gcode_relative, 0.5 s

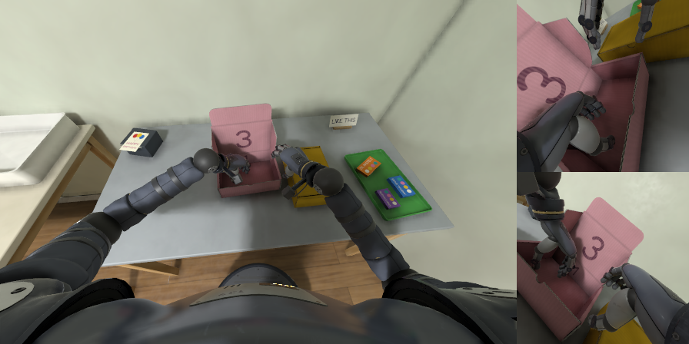R 506 -79 887, 39 20 -90, 79 44 44, 67, tips 15 6 124, 21 88 126, 4 88 125, -12 88 122, -27 90 109. L 511 75 807, 0 0 -100, -79 61 -1, 47, tips 16 -19 125, 21 -81 125, 4 -81 125, -12 -82 122, -27 -83 109. Base. Head 0 55. Camera 124 1 1392, 57 0 -82, 0 -100 0

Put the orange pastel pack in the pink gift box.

T1 G91 G1 X23.2 Y-110.3 Z-3.4 A-3.7 B6.5 C2.9 S73.8
T1 M100 (little) -0.3 1.2 0.6
T2 G91 G1 X-38.1 Y31.7 Z72.5 A-3.7 B-5.2 C9.9 S52.4
T2 M100 (thumb) -1.0 4.6 0.0
T2 M100 (little) 0.0 0.0 0.9
